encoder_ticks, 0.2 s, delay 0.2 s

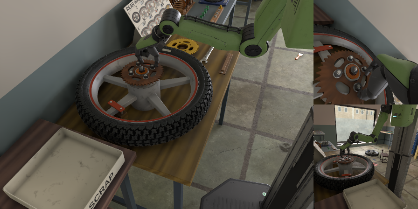R joints 8 14 98 -71 12, 528 -278 175, -2 -11 -99, 98 -20 0, 32, tips 14 11 124, 15 73 125, 6 43 74, -10 40 66. Torso joints 896. Base. Camera 272 550 777, 19 -69 -70, -97 -22 -6
2143,2206,3168,1235,2184,32,14,11,124,15,73,125,6,43,74,-10,40,66,896,0,0,2048

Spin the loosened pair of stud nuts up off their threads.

2181,2191,3121,1243,2173,32,15,16,124,14,81,125,6,43,74,-10,40,66,896,0,0,2048
